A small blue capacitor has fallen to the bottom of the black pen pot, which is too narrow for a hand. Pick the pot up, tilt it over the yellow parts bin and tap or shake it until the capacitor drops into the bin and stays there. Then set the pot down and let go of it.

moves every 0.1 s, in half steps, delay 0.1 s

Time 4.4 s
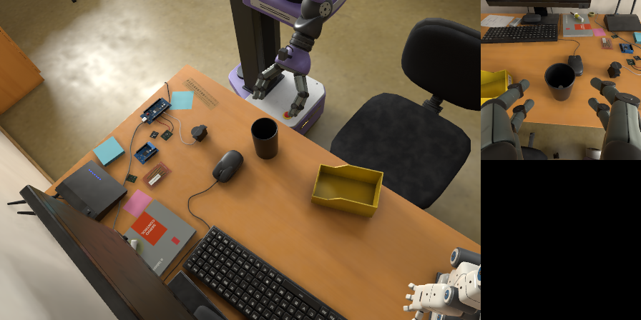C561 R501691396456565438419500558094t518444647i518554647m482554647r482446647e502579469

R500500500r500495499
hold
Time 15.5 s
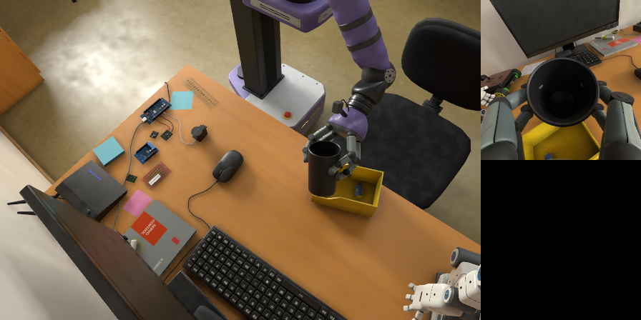C561 R522690351445539426429526566056t519466646i518538646m482541646r482463646e523602440

R427496578536488503500e448428559
R424496577534486504500e452436561
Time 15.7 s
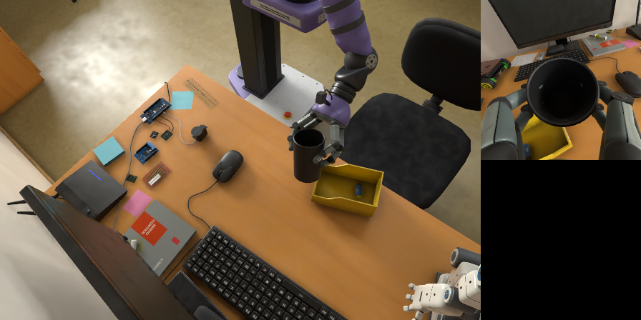C561 R514689360449548429426516565056t519466646i518538646m482541646r482463646e518594447

R424496577533486502500e456440566
R426496576531488499500e462446567
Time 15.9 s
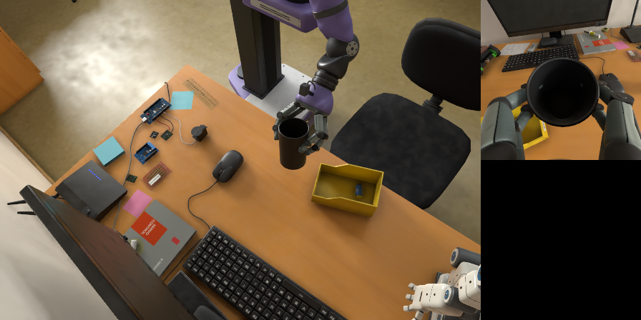C561 R506689368452556433422507562056t519466646i518538646m482541646r482463646e513587454

R432506568528490496500e468460554
R443522557522494495500e471478534
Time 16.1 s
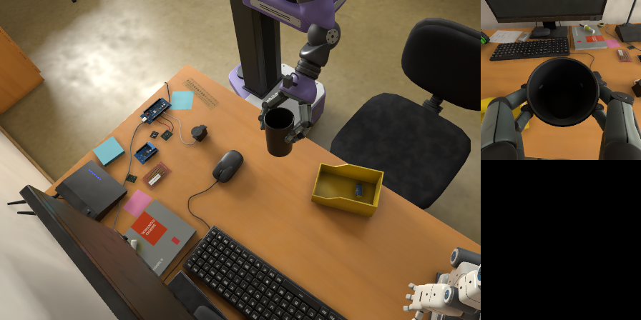C561 R498690376455563437419502559056t519466646i518538646m482541646r482463646e509583461

R459544541513498495500e469504506
R473562526507498496500
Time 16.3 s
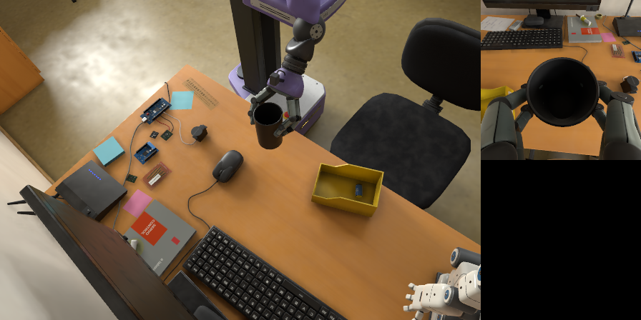C561 R493695381457568440419500558056t519466646i518538646m482541646r482463646e505583462

R488572511
R497570504502500499500
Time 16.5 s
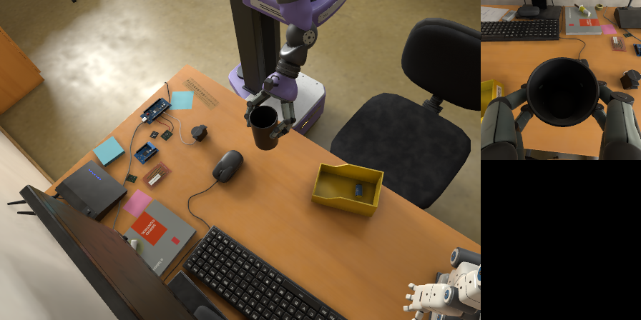C561 R492703383459569441418500558056t519466646i518538646m482541646r482463646e502587458

R500556500
R500538500t500517496i501471493m501470493r501529492
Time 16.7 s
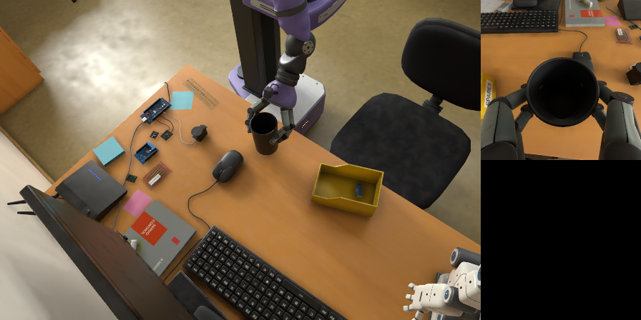C561 R492710383459569441418500558056t519466646i518538646m482541646r482463646e500592453

R500520500t500506499i500490499m500490499r500510499e488520486
R500510500t500499500i500501500m500501500r500499500
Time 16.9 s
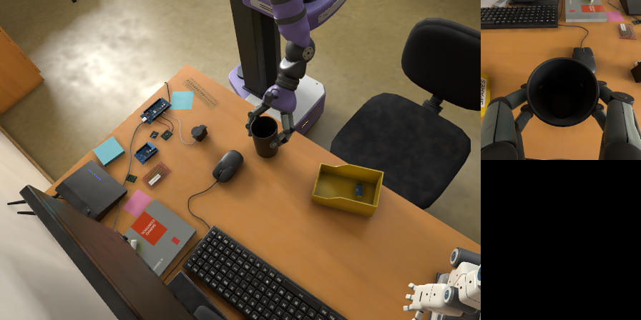C561 R492712383459569441418500558057t519465646i518538646m482542647r482462646e499594452

Rt500499500i500501500m500501500r500499500
Rt500499500i500501500m500501500r500499500
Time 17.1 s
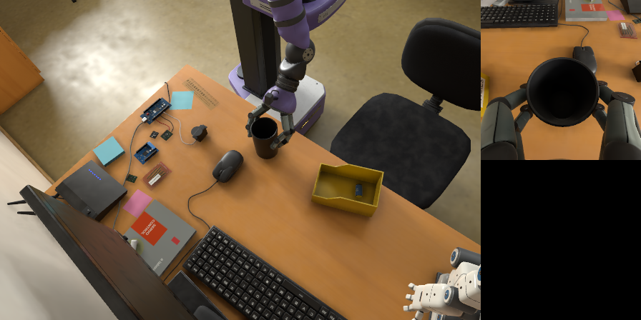C561 R492713383458569441418500558060t519463646i518540646m482543646r482461646e499595452

Rt500498500i500501500m500501500r500498500
Rt500493500i500505500m500505500r500495500
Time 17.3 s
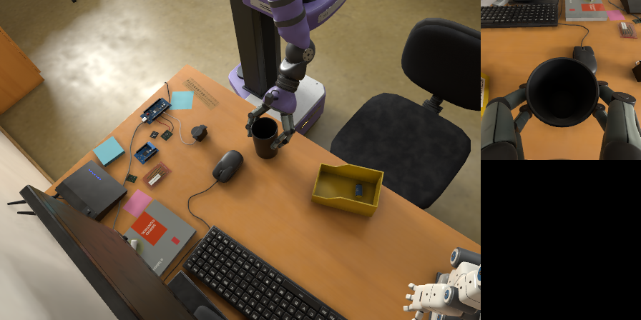C561 R492713383458569441418500558062t519463646i518540647m482544646r482460646e499595452

Rt500486500i500511500m500511500r500489500
Rt500484500i500515500m500515500r500485500
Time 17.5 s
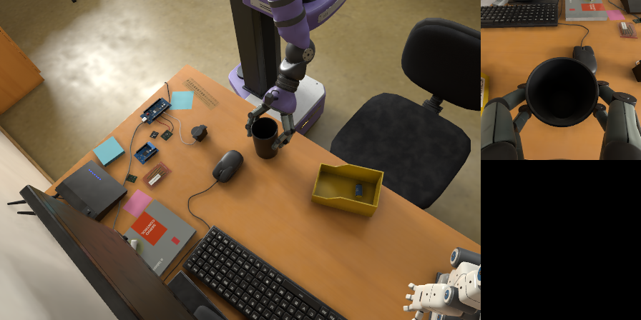C561 R492713383458569441418500558073t519456646i518545647m482549647r482455646e499595452

Rt500483500i500517500m500517500r500483500
Rt500484500i500517500m500517500r500483500
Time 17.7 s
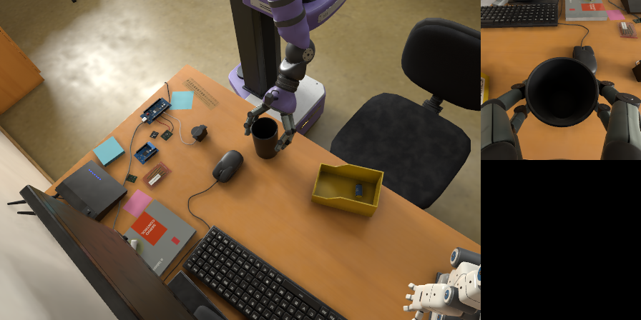C561 R492713383459569441418500558095t519445646i518556647m482559647r482445647e499595452

Rt500486500i500515500m500514500r500485500
Rt500492501i500509500m500507500r500491500
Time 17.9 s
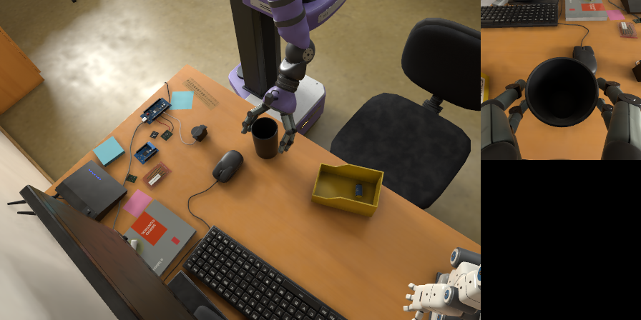C561 R492713383459569441418500558116t519434646i518567647m482570647r482434647e499595452

Rt500496500m500501500
R501496502m500497500
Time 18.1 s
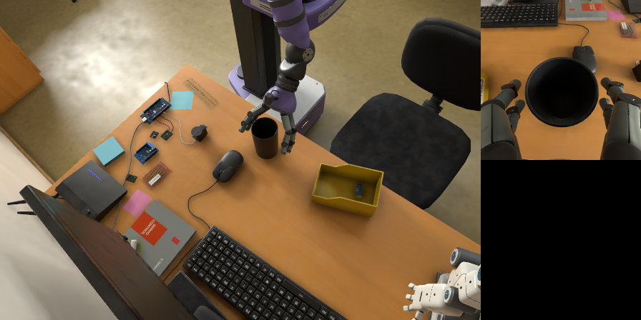C561 R492713383459569441418500558124t519431647i518570647m482572647r482430647e499595452

R506490506m500498500
R509478511
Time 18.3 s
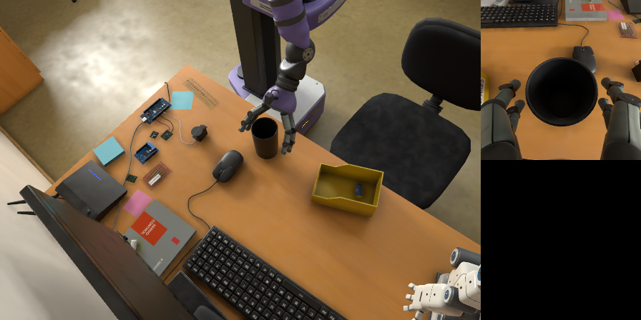C561 R492712383459569441418500558124t519430646i518570647m482570647r482430647e499594452

R511464516
R518450524
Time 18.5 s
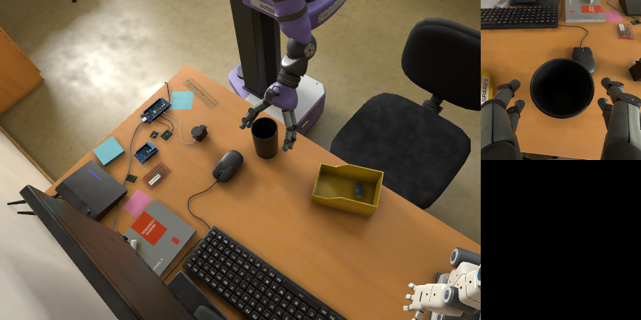C561 R493708385459569441418500558124t519430646i518570647m482570647r482430647e501590455

R521436529
R522428531e531440560
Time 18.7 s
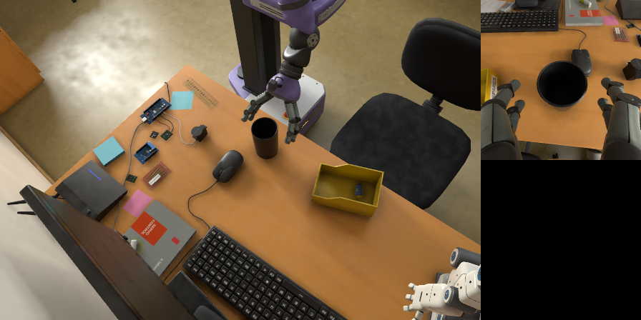C561 R496701388459569441418500557124t519430646i518570647m482570647r482430647e505584460

R522426531e534442566
R519432530e535450563
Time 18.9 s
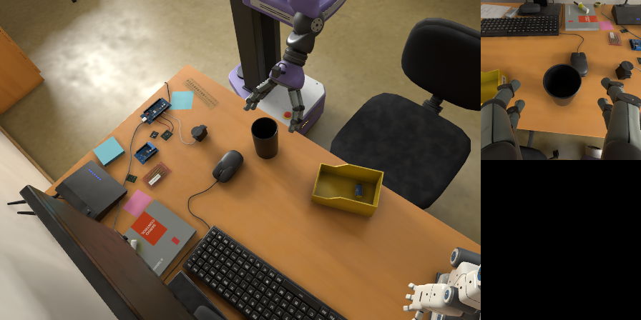C561 R498693392459569441418500558124t519430646i518570647m482570647r482430647e508578467

R518444524
R511462515
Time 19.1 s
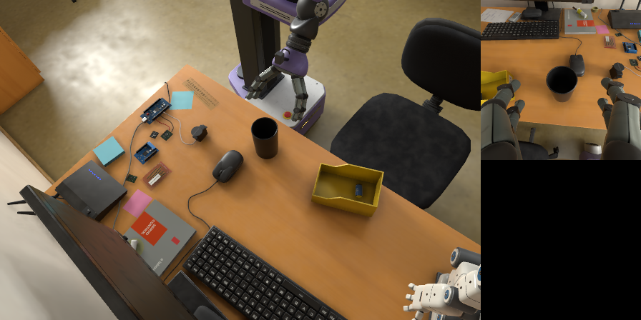C561 R501685395459569441418500557124t519430646i518570647m482570647r482430647e512573474

R507478508
R502490503
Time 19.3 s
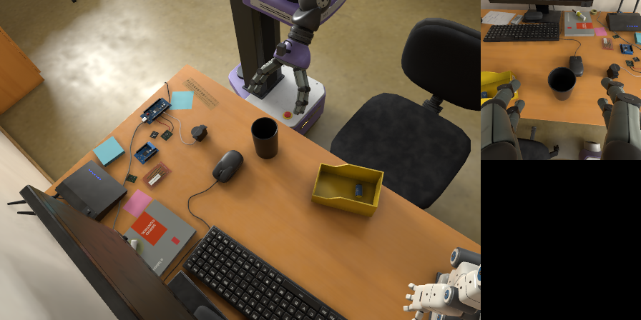C561 R501684396459569441418500558124t519430646i518570647m482570647r482430647e513571476

hold
hold
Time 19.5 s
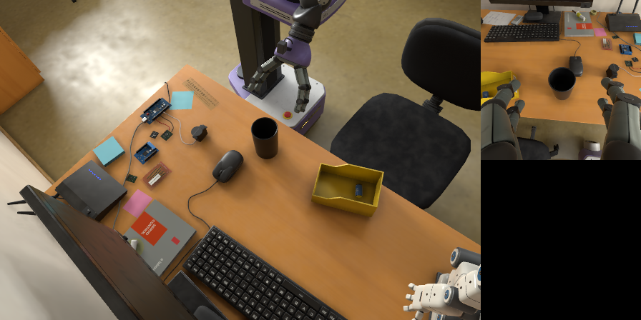C561 R501683396459569441418500558124t519430646i518570647m482570647r482430647e514571477

R500500500
hold
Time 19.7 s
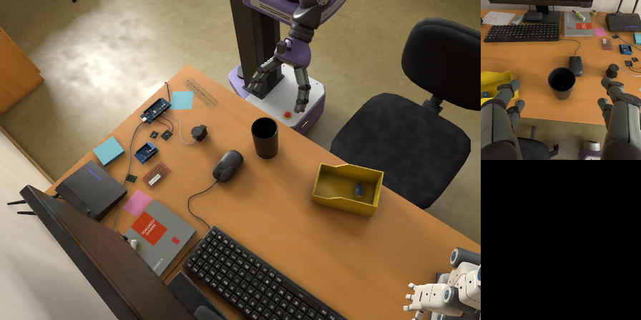C561 R501683396459569441418500558124t519430646i518570647m482570647r482430647e514571477

hold
hold
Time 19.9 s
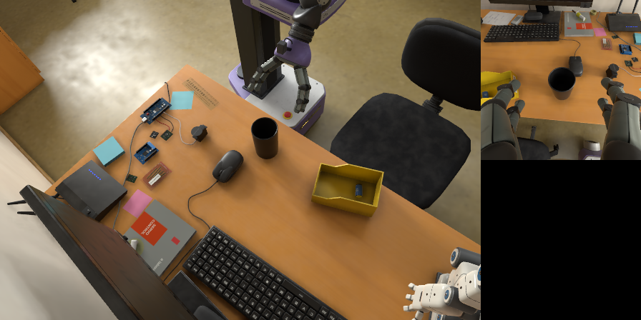C561 R501683396459569441418500558124t519430646i518570647m482570647r482430647e514571477

hold
hold
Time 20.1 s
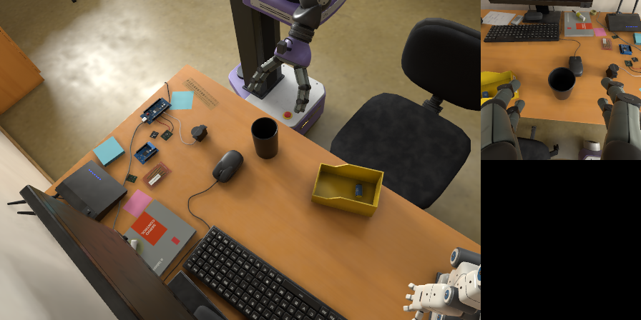C561 R501683396459569441418500558124t519430646i518570647m482570647r482430647e514571477

hold
hold
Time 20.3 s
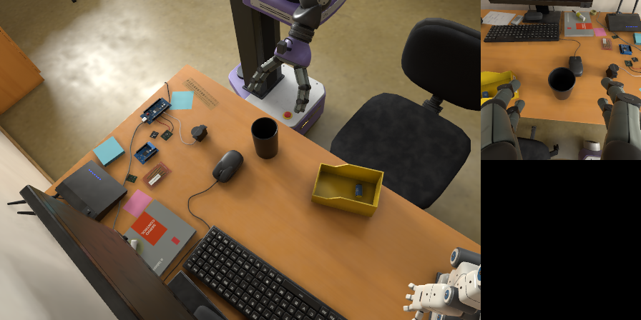C561 R501683396459569441418500558124t519430646i518570647m482570647r482430647e514571477

done
